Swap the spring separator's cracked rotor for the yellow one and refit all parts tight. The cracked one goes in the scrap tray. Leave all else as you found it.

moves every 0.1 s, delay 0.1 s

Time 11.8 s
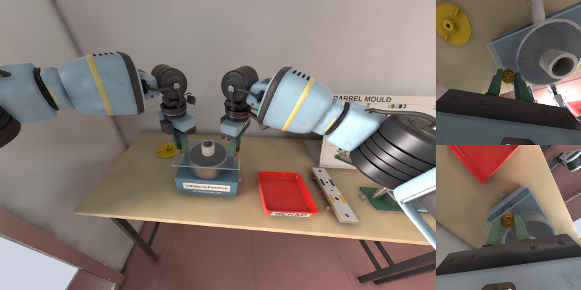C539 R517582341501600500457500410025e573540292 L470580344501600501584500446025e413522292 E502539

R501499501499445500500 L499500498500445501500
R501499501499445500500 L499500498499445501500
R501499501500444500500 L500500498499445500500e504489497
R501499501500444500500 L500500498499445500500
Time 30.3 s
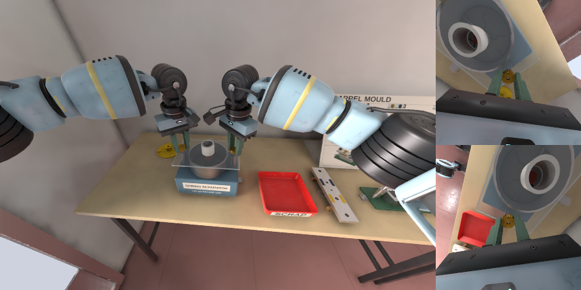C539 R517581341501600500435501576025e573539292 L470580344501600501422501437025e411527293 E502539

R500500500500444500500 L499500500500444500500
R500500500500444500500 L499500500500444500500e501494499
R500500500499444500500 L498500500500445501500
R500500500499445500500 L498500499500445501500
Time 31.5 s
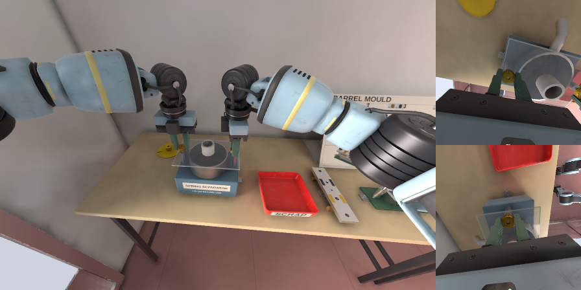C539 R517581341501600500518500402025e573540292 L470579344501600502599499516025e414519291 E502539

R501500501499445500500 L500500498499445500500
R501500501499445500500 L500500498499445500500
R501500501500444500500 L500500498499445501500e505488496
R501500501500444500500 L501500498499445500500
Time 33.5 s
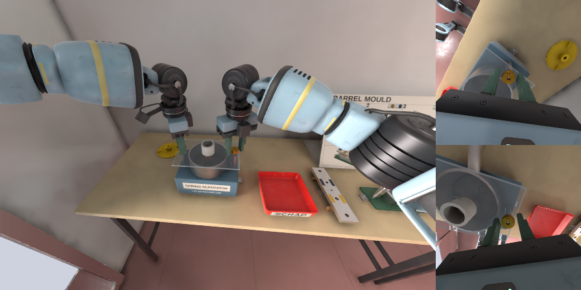C539 R517581341501600500597499523036e573540292 L470579344500600501480500598036e417513290 E502539

R500500500500555500500 L500500500500555499500
R500500500500556500500 L500500500500556499500
R500500500500556500500 L499501500500556500500
R500500500500555500500 L500500500500556500500
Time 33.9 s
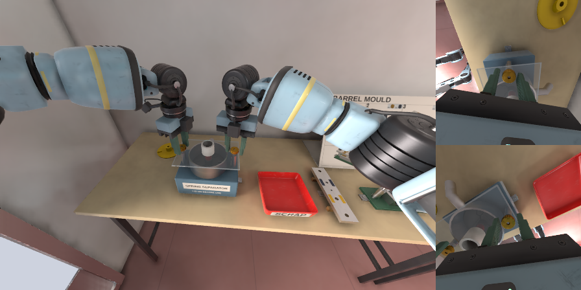C539 R517581341501600500588499453036e573540292 L470580344501600501550499587036e415516290 E502539

R500500500500555500500 L500500500500556500500e497506501
R500500500500555500500e500496500 L500500501500555500500
R500500500500556500500 L500500500500555500500
R500500500501556499500 L500500500500555500500
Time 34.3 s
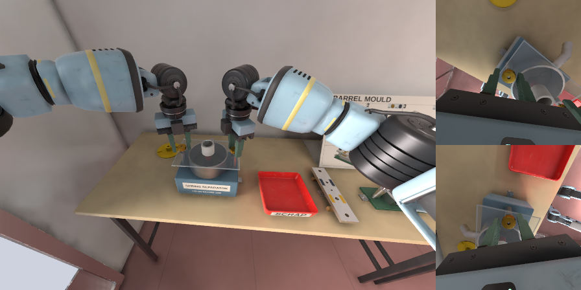C539 R517581341501600499524499403036e573539292 L470580344500600501598500520036e414519291 E502539

R500500500501556499500 L500500500500556499500
R500500500500555500500 L500500500500555499500
R500500500500555500500 L500500500500555500500e500505502
R500500500500556500500 L500500500500556500500
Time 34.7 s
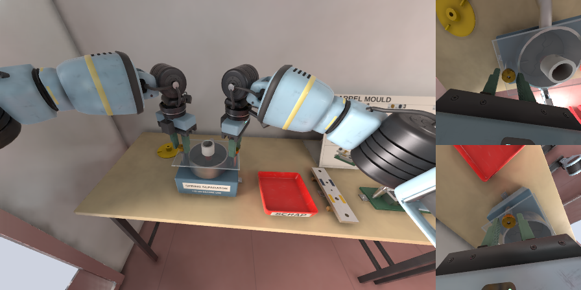C539 R517581341501600499436500423036e573539292 L470580344501600501575500433036e412523292 E502539

R500500500501556500500 L500500500500556500500
R500500500501556500500 L500500500500556500500
R500500500500555500500 L500500500500555500500e499505501
R500500500500555500500 L500500500500555500500
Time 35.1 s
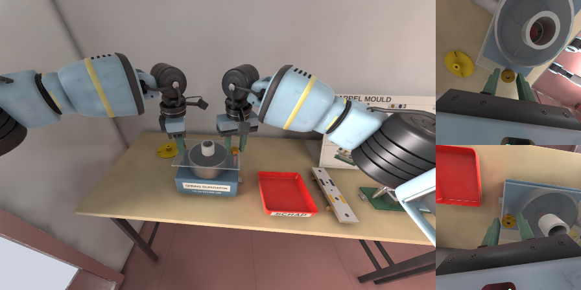C539 R517581341501600500401501487036e573539292 L470579344501600501510501401036e412526293 E502539

R500500500500555500500 L500500500500555500500
R500500500500556499500 L500501500499556500500
R500500500500556499500 L500500500499556500500e501503501
R499500500500556500500 L501500500500556500500
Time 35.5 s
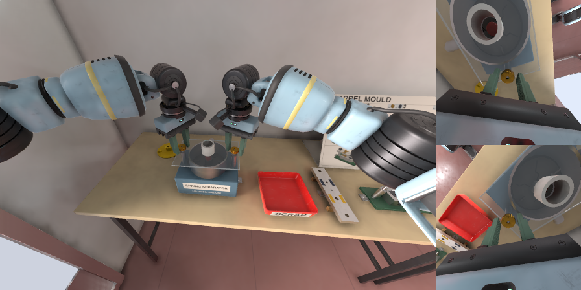C539 R517581341501600500424501564036e573539292 L470580344500600501433501426036e411528293 E502539

R500500500501556500500 L501500500500556500500
R500500500500556500500 L500500500500556500500
R500500500500552500464 L499500500500552500464
R500500500500535500500 L500500500500535500500
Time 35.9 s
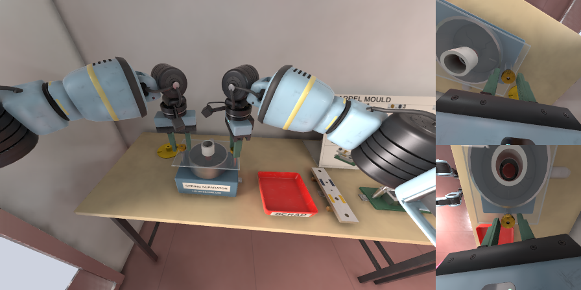C539 R517581341501600500497500600036e573539292 L470580344500600501400500500036e411530294 E502539

R500500500500517500500 L500500500500517500500
R500500501500503500500 L500500501500503500500e501498500
R500500501500492500500 L500500500500492500500e501497500
R500500501500474500500e501497499 L500500500500474500500
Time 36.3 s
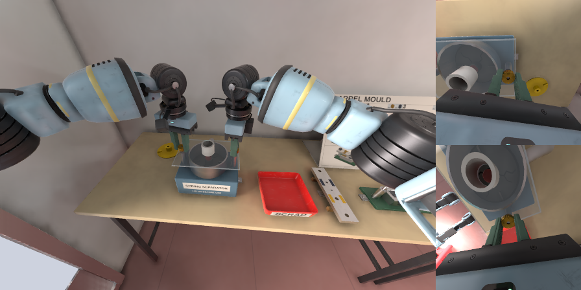C539 R517581341501600500529500596025e573539292 L470580344500600501405500532025e411531294 E502539

R500500501500457500500 L500500500500457500500
R500500501500449500500 L500500500500449500500
R500500501500447500500 L500500501500447500500e501494499
R500500501500447500500 L499500500500447500500
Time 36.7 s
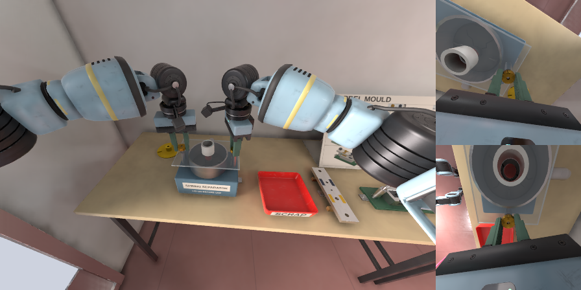C539 R517581341501600500475501597025e573538292 L470579344501600501403501477025e411530294 E502539

R500500501500446500500 L499500500500447500500
R500500501500447500500 L499500500500448500500
R500500501499447500500 L499500500500447500500e500493498
R500500501499448500500 L499500500500447500500
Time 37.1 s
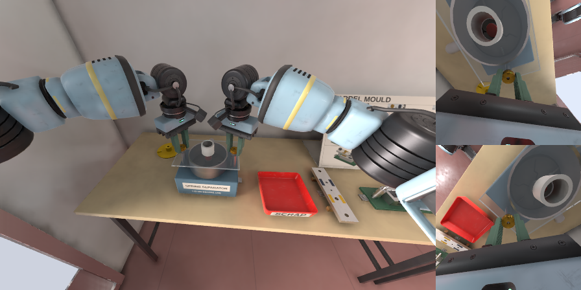C539 R517581341501600500414501550025e573539292 L470580344501600501448501415025e411528293 E502539

R500500501500448500500 L499500500500447501500
R500500501500447500500 L498500499500448501500
R500500501500447500500 L498500499500448500500e501493499
R500500501500447500500 L498500499500447500500
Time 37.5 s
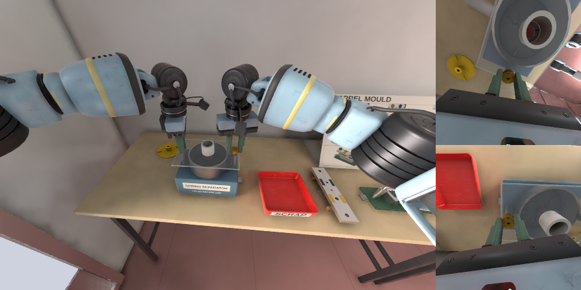C539 R517581341501600500406501465025e573539292 L470579344501600501533501406025e412524292 E502539

R500500501500447500500 L499500499500447501500
R500500501499447500500 L499500498499447501500
R500500501499447500500 L499500498499447500500e502491498
R500500501500447500500 L499500498499447500500
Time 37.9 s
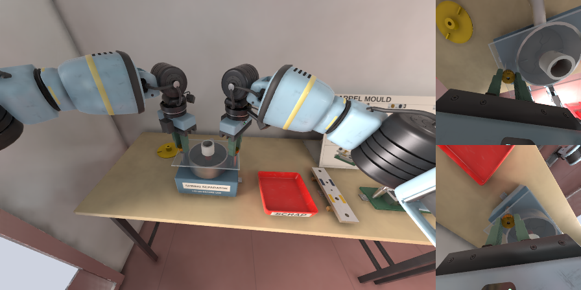C539 R517581341501600500449500414025e573539292 L470579344501600501586500449025e413522292 E502539

R500500501500447501500 L499500498499448501500
R500500501499448501500 L499500498499448501500
R500500501499447500500 L500501498500447500500
R500500501500447500500 L500501498500447500500e503490497
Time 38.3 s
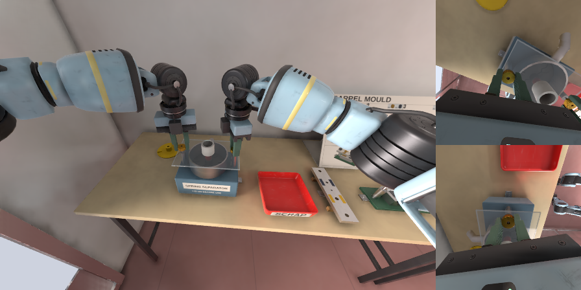C539 R517581341501600500534499406025e573539292 L470579344501600501594499535025e414519291 E502539

R500500500500447500500 L500501498499447500500
R500500500500447501500 L500501498499447500500
R500500500499447500500 L500501498499448500500
R500500501500448500500 L501501499500448500500
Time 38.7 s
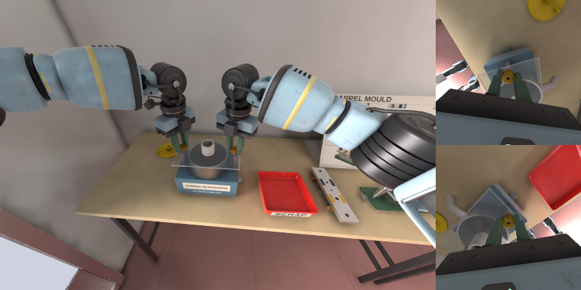C539 R517581341501600500587499450025e573539292 L470579344501600501549498587025e415515290 E502539

R500500501500452500500 L501501499499451500500
R500500500500470500500 L501501499499469500500
R500500500500489500500
hold
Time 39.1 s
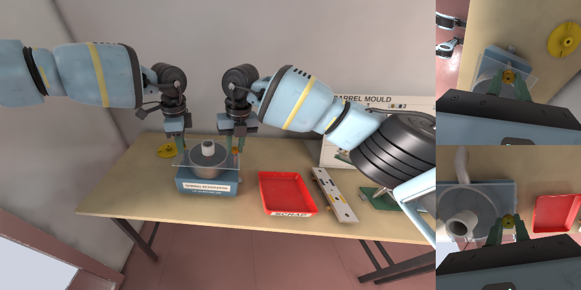C539 R517581341501600500599499512025e573539292 L470579344501600501486499599025e416513290 E502539

hold
R500498501 L500498499
R500496501 L500496499
R500496500
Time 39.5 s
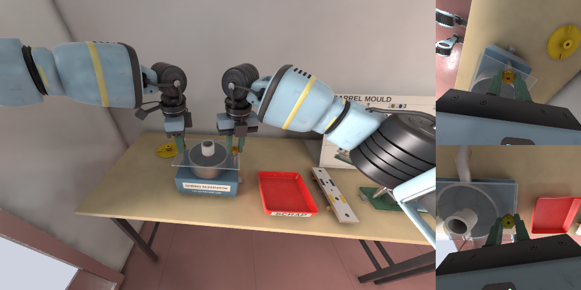C539 R517580341501600499599499514025e573539292 L470579344501600501484499599025e416513289 E502539

hold
L501499500500500500500
hold
R501498500 L500498500
R501492500 L500492499500501500500e503493498
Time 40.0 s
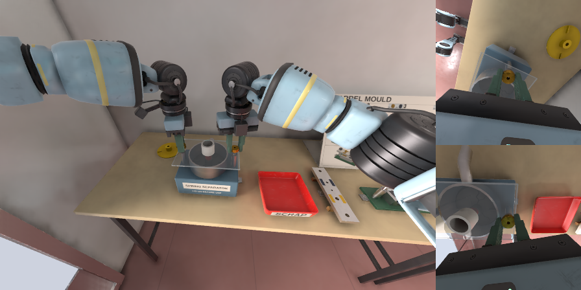C539 R517580341501600500599499514025e573539292 L470578344500600501484499599025e417512289 E502539

R502485501 L498486500500503500500
R509480506500501500500 L487489502500510500500
R516482511500502500500 L475500504500517500500
R524500517500503500500 L467517506500522500500
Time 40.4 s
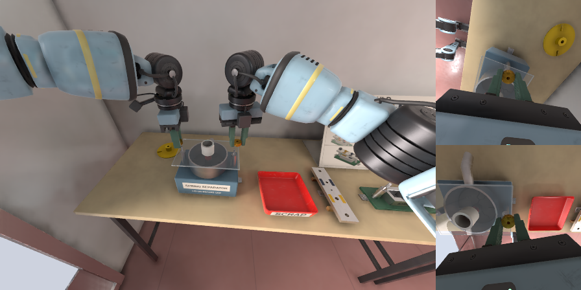C539 R521572343501600500599499513025e573535292 L464575345500600501499499600025e413511288 E502539

R530520521500503500500 L465532506500525500500
R531534521500503500500 L468540506500526500500
R528538518501503500500 L472543505500526500500
R524540516501503500500 L476545503500526500500
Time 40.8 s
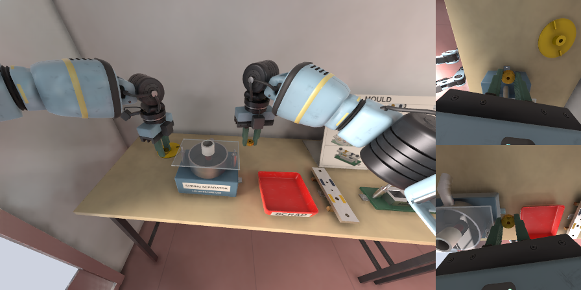C539 R534585351501600500600499508025e579541291 L450591347500600501537499593025e403521288 E502539

R522541514500503500500 L479545503500525500500
R519544513500503500500 L485543502500523500500
R516545511500503500500 L491538501500519500500
R511541507501503500500 L497528500501512500500
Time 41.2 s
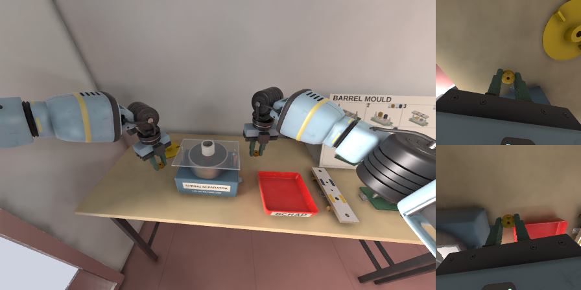C539 R542601356501600499600499504025e580548291 L444608348500600500564499577025e400529289 E502539

R506534504501503500500 L499519500e502505502
R503525502 L500513500500501500500e502503501
R501518501 L501509500
R500513500 L501505500
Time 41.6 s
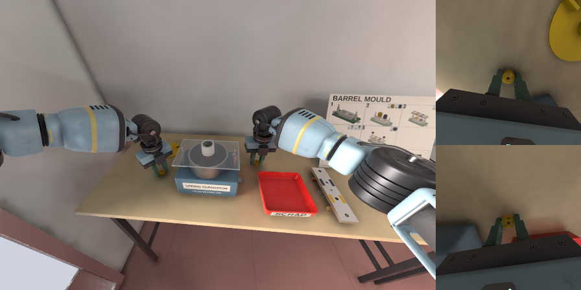C539 R545616358501600500600499501025e580557291 L443616348500600501569499572025e400534290 E502539

R499509500 L500503500
R499505500
hold
hold
R499504500500500500514 L500503500500500500514
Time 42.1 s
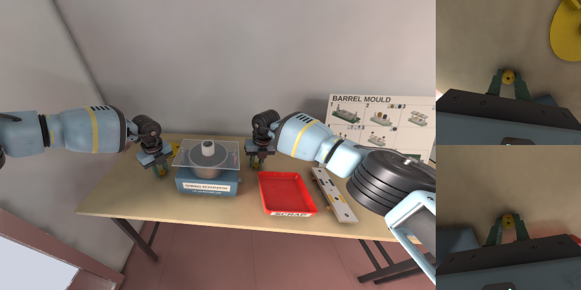C539 R545618358501600500600499501025e579558291 L443616349500600501569499572025e400535291 E502539

hold
hold
hold
hold
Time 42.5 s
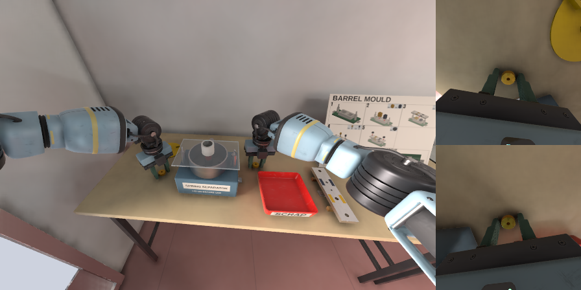C539 R545618358501600500600499501039e579558291 L443617349500600501569499572039e400535290 E502539

hold
hold
hold
L500500501
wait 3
R499492500
R499481500500499500505
R499466501503497502500
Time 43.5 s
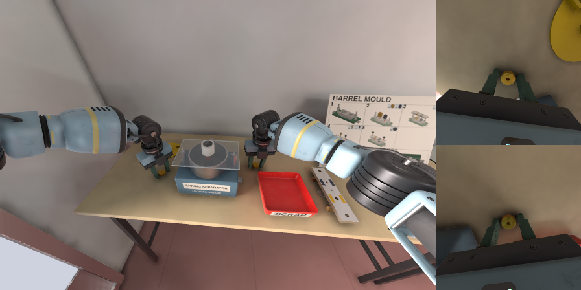C539 R545617358501600500600499501039e579557291 L443617349500600501569499572039e400535290 E502539

R497457500506494503505
R493452499507493503500
R488451498507492503506
R483453496508492503500
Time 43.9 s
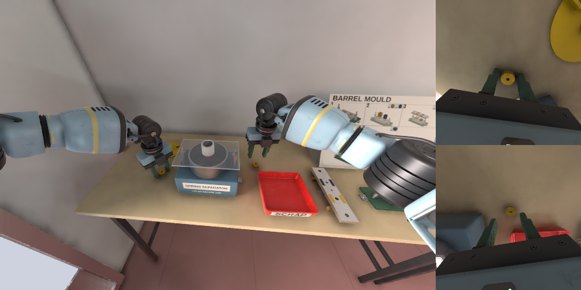C539 R542597358497600509599502510055e586547290 L443617349500600501569499572039e400535290 E502539

R479455494508492503505
R474458492508492503500
R470461491507493502504
R465466490507493502500
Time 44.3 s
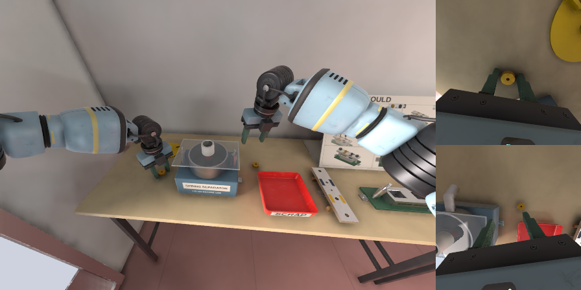C539 R534580356492598519598504521060e587541289 L443617349500600501569499572039e400535290 E502539

R461470488508492502500
R458476487508492502500
R456481486508493502500
R454489485509493502500
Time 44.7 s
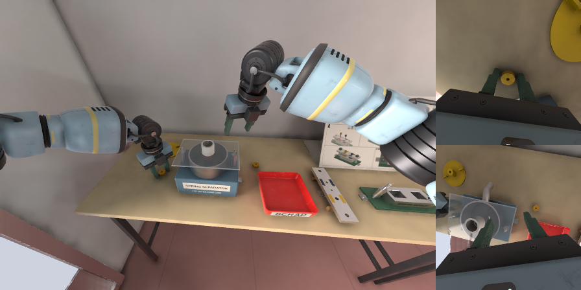C539 R514566351486594530594503534064e580534290 L443617349500600501569499572039e400535290 E502539

R455497485509493502500
R464508488507494501500
R475515492505495501500
R486514496504497501500
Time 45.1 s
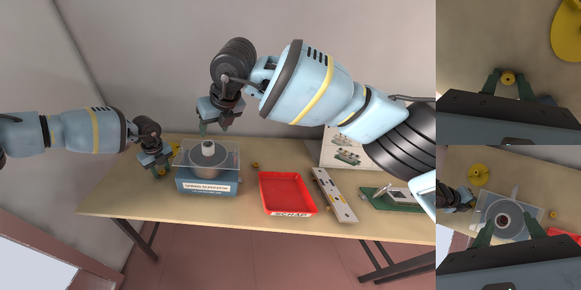C539 R497566346481590540590500543064e574535292 L443617349500600501569499572039e401535290 E502539

R495509499
R499505500
R500502500500499500500
hold
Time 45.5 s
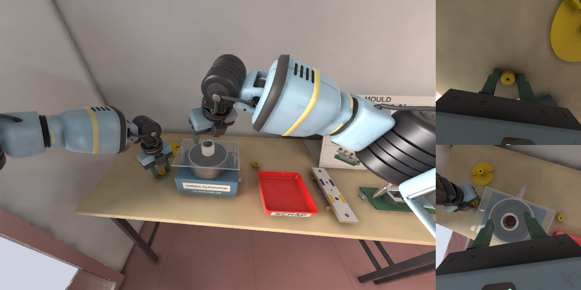C539 R494570345480589542590499544064e573537292 L443617349500600501569499572039e400535290 E502539

hold
R501508500
R501516500
R500520500
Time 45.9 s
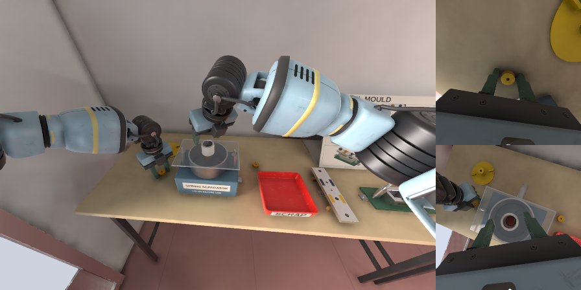C539 R495572345480589542589499545064e574539292 L443617349500600501569499572039e400535290 E502539

R499519500
R500517500
R500513500
R500508500
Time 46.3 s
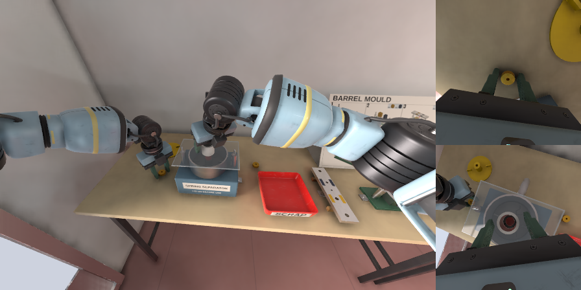C539 R495580345480589542589499545064e575542292 L443617349500600501569499572039e400535290 E502539

hold
hold
R500499500500501500460
R500499500500501500460
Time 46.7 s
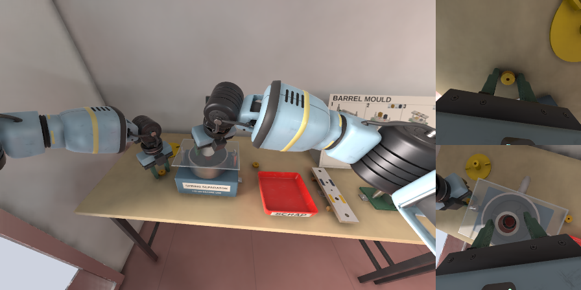C539 R495581345480589542589499545064e575543292 L443617349500600501569499572039e400535290 E502539

R500500500500500500460
R500500500500499500460
R500500500500500500490
R500500500500500500490
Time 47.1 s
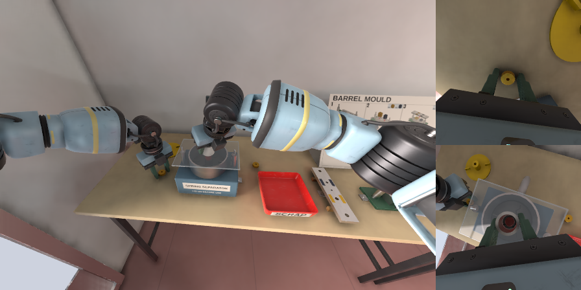C539 R495581345480589542589499545042e575543292 L443617349500600501569499572039e400535290 E502539

R500500500500500500490
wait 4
R500493500 L500490500500501500500
R501485500 L500478500500503500500
R502478499 L501467500500509500500
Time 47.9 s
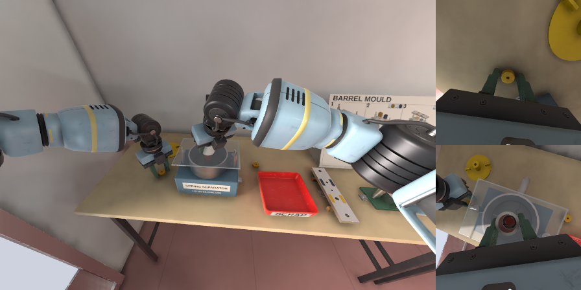C539 R495579345480589542589499545042e575542292 L443614349500600501570499571039e400534290 E502539

R507477498500501500500 L502462500500515500500
R524479496500503499500 L504458500500518500500
R539483492500503500500 L506459499499518500500
R548487490500504500500e543493488 L510460499499518500500
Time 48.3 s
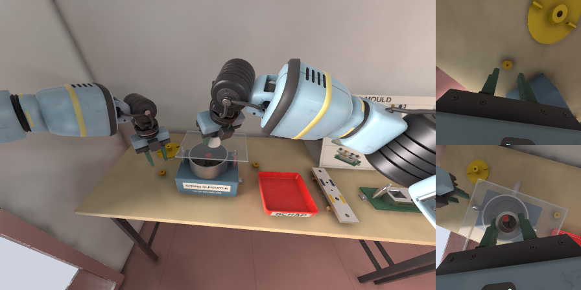C539 R502570343482589542591499542042e578538291 L444597348501600501584499554039e399527288 E502539

R551491490500504500500e544493485 L513461499500519500500
R550494490500504500500e543499483 L517463498500519500500
R551495489500505500500e541500481 L522466498500518500500
R551497489500505499500 L528472497500518500500
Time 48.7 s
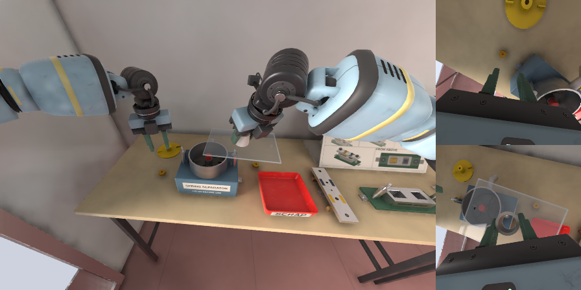C539 R523566338483589543593499537042e597536285 L451580348501600501596499528039e402521287 E502539

R552497490500504499500 L534477496500518500497e523488505
R551497490500504500500 L538485496500518500500e526491506
R551498489500505500500 L540493495500518500500
R550499489500505500500 L540501494500518500500
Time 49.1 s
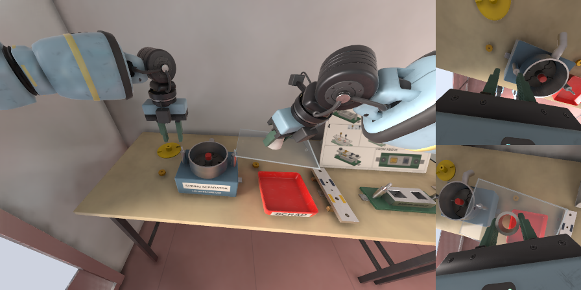C539 R548565332487589545596499529042e618537271 L468571345500600501600500497036e414516290 E502539

R551499490500504500500 L540506495500518500500
R551499490500504499500 L539511495500518500500
R551499490500505499500 L538513495500518500500
R551499489500505500500e525502463 L531514496500515500500
